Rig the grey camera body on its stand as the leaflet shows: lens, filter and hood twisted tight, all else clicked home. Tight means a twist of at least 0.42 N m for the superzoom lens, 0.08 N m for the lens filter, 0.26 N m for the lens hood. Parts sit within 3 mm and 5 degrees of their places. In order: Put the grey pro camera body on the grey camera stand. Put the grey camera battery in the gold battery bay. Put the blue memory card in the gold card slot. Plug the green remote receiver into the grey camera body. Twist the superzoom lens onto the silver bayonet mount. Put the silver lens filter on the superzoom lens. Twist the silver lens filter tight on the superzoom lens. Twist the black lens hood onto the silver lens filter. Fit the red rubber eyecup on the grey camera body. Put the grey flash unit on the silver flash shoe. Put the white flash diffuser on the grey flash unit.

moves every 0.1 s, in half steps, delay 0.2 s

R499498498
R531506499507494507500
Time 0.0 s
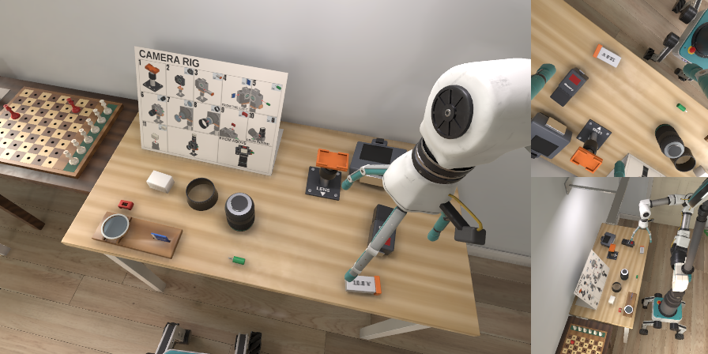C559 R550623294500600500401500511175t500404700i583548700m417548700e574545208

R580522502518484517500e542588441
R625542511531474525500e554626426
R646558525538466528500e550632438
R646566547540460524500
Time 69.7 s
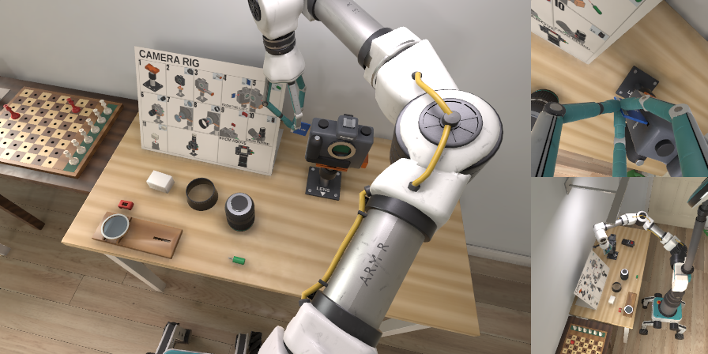C559 R520640369521597491596478485000t500496698i505503699m495503699e551570298

R501494497
R502500496499500491500t500511496i471489485
R505506497497500481500
R507510496496500476500
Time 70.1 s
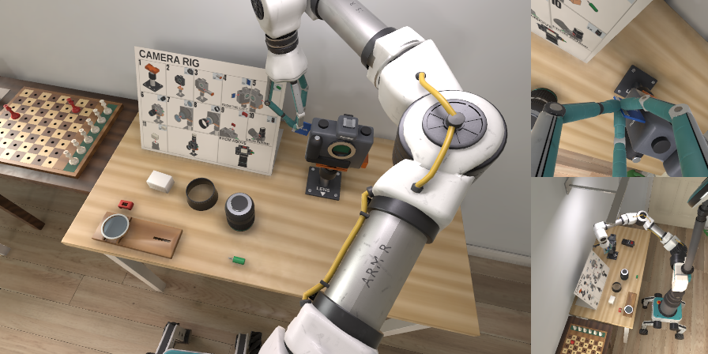C559 R521640368522597491596477485000t500496698i505503699m495503699e551569298

R505508497496500476500
R507504496498500482500
hold
hold
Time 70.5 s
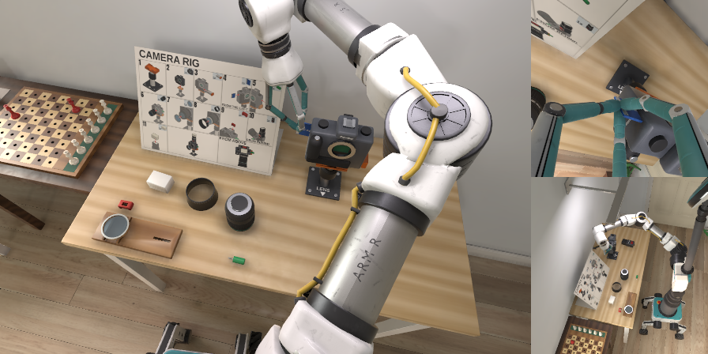C559 R524641368535593489592464486000t500496698i505503699m495503699e547568301

hold
hold
R509498496
R520498494
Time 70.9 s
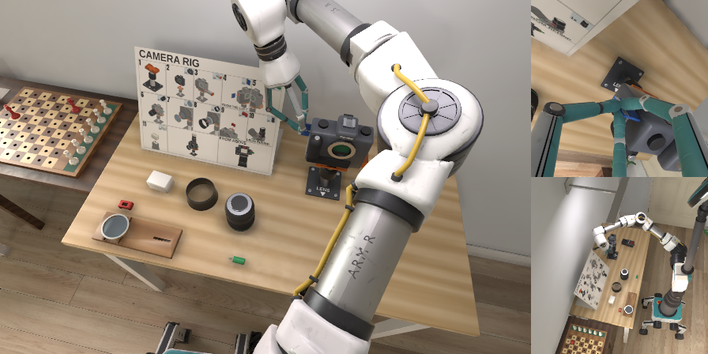C559 R524641368536593488592463486000t500495698i505503699m495503699e546568301

R524498493m530491485
R520498494
R514498496
hold
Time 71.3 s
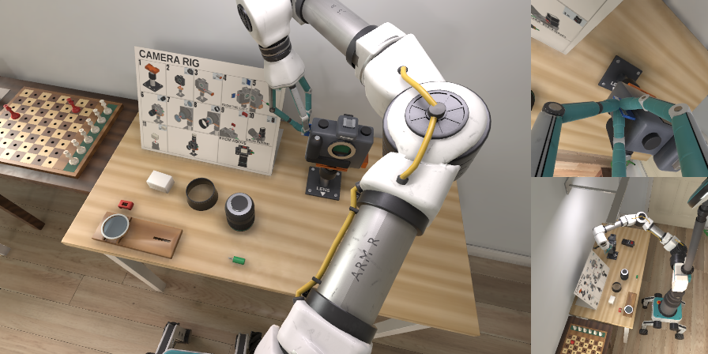C559 R527641367536593489592463486000t500494698i505502699m495502699e548568300

R505498497t500512496i470490484
hold
hold
R499498498
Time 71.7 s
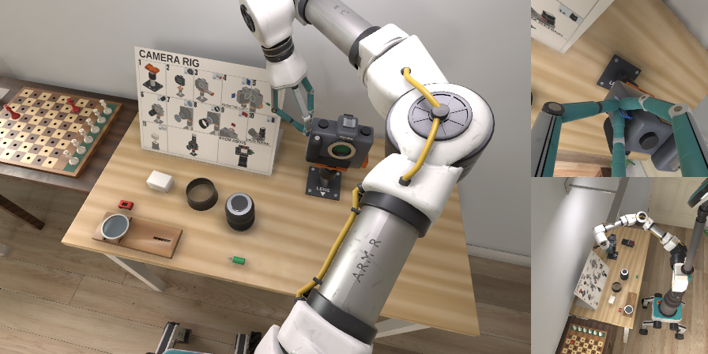C559 R527641367536593488592463486000t500494698i505502699m495502699e549568299

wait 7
Rt500509497i479493490m521493490
Rt500503499i494498498m507498498
Rt500499500i501500500m499500500
Rt500499500i501501500m499501500
Rt500498500i501501500m499502500
Rt500498500i501502500m498503500
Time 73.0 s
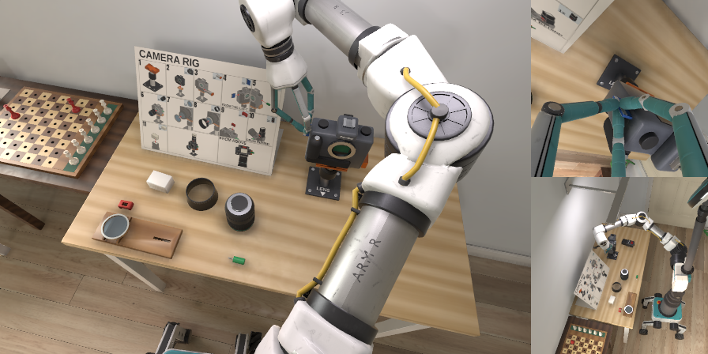C559 R527641367536593488592463486003t500491699i508503699m493501699e549568300

R496498498t500494500i505504500m494506500
Rt500493500i505504500m492508500
Rt500496500m492509500
Rm492509501
Rt500500501i501501500m493509502
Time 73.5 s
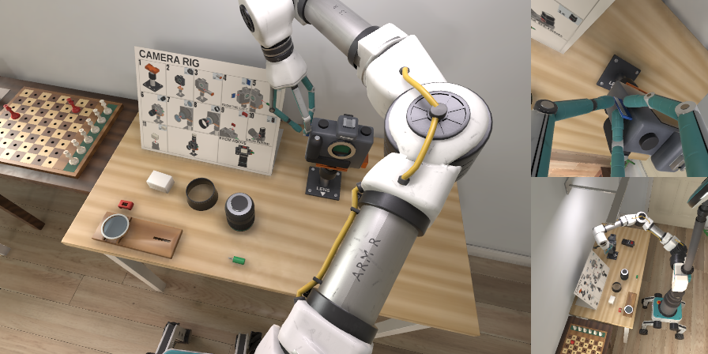C559 R527642368536593488592462486014t500484699i512507699m489503698e548568300

R489496498m493510503
R480498499
R468498502m494510502
R466498506m497505501
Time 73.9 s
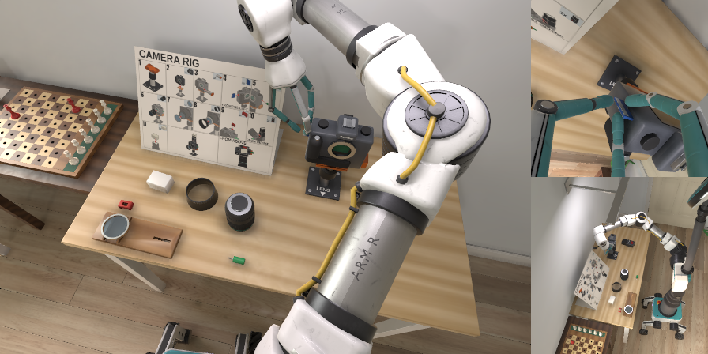C559 R526641368536592488591462485020t500484700i513508699m484510700e547568300

R472502516m503497500
R490504521m505494499
R516504513
R537500502m502497499
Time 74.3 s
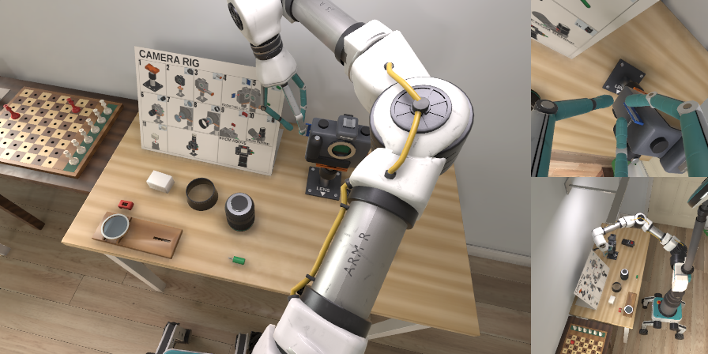C559 R522642370536593488592462486021t500484700i513508699m484511700e544569303

R540498492
R532496491
R520500494500500500500m500507502
R512500497m498509503
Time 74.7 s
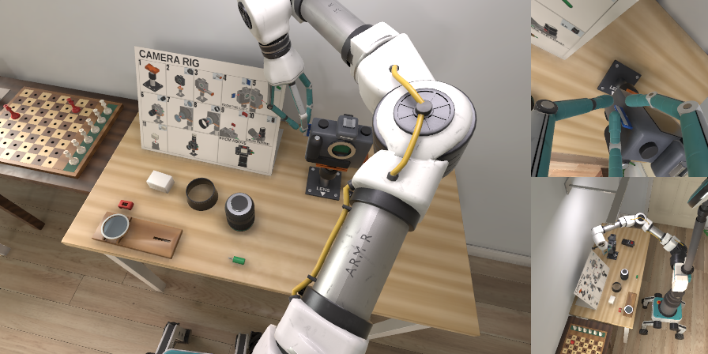C559 R527642370536593488592463486017t500484700i513508699m487499697e547570301

Rm498510503
Rm498512503
Rm498513503
R497498499m498514503
R467488505m497516504
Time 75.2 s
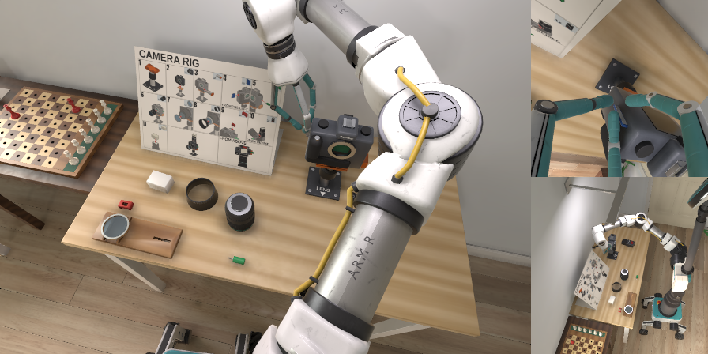C559 R528642370535593488592463486017t500484700i513508699m487499698e547570301

R438478512m497517504
R431466512m499516502
R445464508m501502499
R469474504m502493498
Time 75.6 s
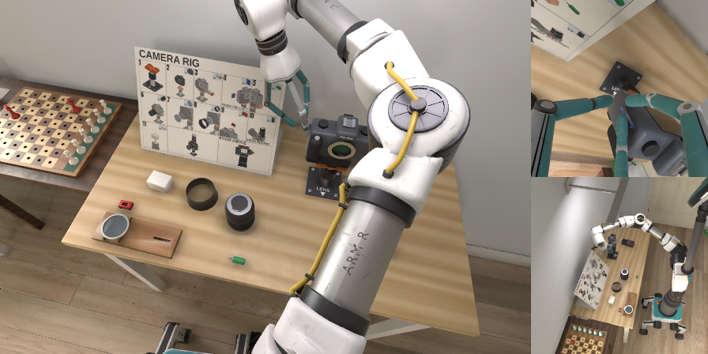C559 R521640372535593488592463486023t500484700i513508699m485517702e542569304

Rm501491498
Rm501493499
R498498497
hold
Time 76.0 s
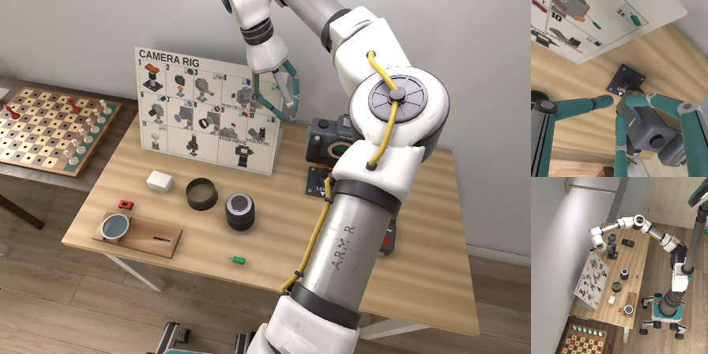C559 R517637373536593488592463486019t500484700i513508699m486508700e539568305

R493500486502504499500t500497500i503502500m497502500
R480516444507520500500t500492500i507504500m493504500
R464534399516538502500e560502467
R454548365519552504500e574500456
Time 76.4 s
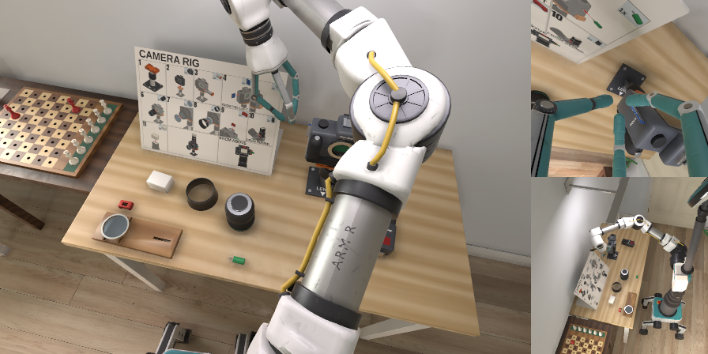C559 R515639368535593488591463479029t500479700i518510699m482510700e540568304

R450554356521556506500e573504454
R449558354520558508500e568514457
R450562356519558511500
R451564357519560514500
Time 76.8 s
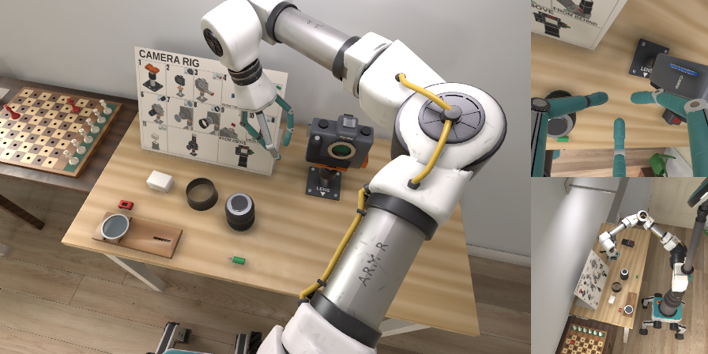C559 R507648344529595491579471447034t500476700i520512699m480512700e553567296

R451566357518560517500
R452568359518562519500
R455572360517562522500e562532452
R456574361516562528500
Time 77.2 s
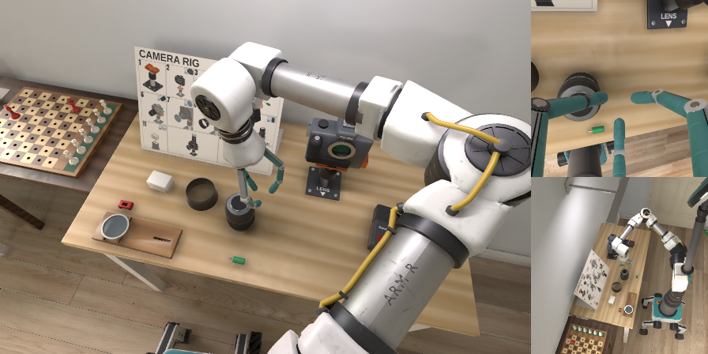C559 R498661321517598495557486419034t500476700i520512699m480512700e563572289

R460574371513558527500
R469570403508542523500
R480558444504524514500
R489536476502510506500
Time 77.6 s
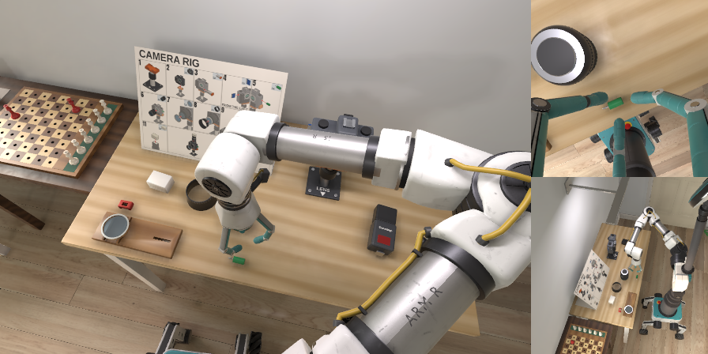C559 R491674301502600500531499405034t500476700i520512699m480512700e572579282

hold
hold
hold
hold
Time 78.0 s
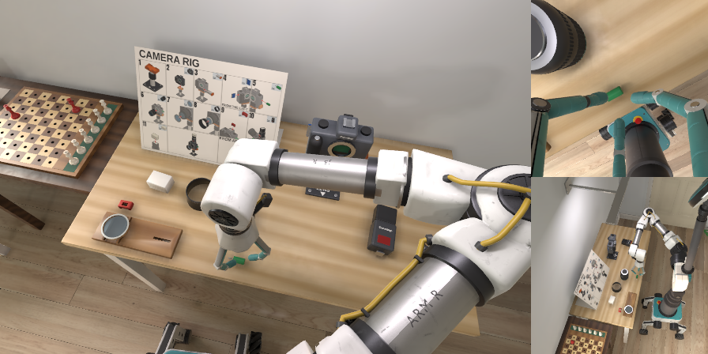C559 R490677299500600500529500404034t500476700i520512699m480512700e573582282

hold
hold
R500498500
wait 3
R497502499
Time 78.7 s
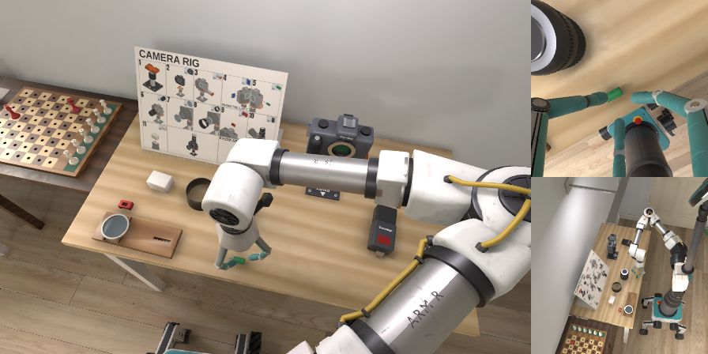C559 R490677299500600500529500404034t500476700i520512699m480512700e573582281

R499524498
R499548498e502522506
R499566498e498530511
R500568500e498534511
R500556500e500530507
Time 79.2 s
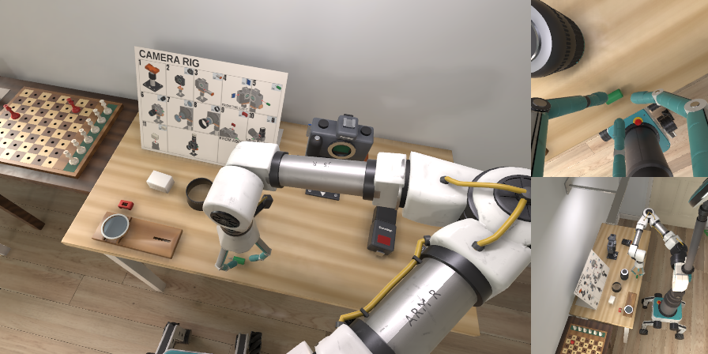C559 R490682299500600500529500404034t500476700i520512699m480512700e572584283

R499540498e502524503
R499520498e508512497
Re508506494
hold
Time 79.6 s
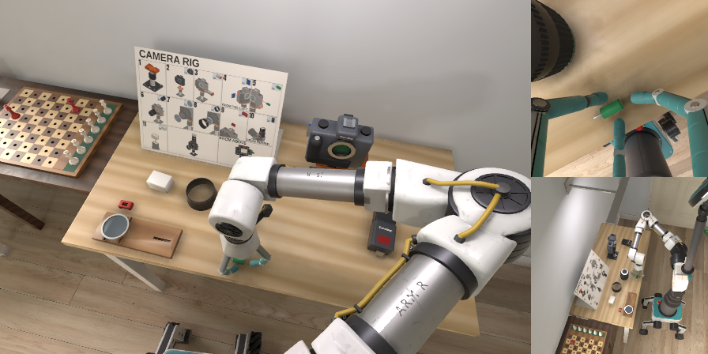C559 R490692300500600500529500404034t500476700i520512699m480512700e572588285

hold
Rt500503500i498499500m502499500
Rt500505500i496498500m504498500
hold
Rt500505500i496498500m504498500
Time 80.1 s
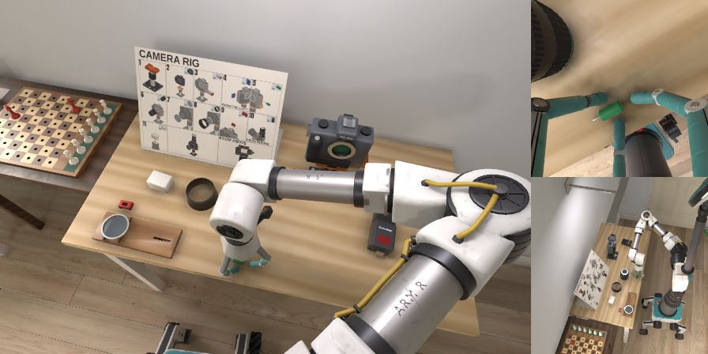C559 R490692300500600500529500404033t500477700i519511699m480512699e572589285

Rt500505500i496498500m504498500
R498502497t500505500i496498500m504498500
Rt500505500i497498500m504498500
Rt500505500i497498500m503498500
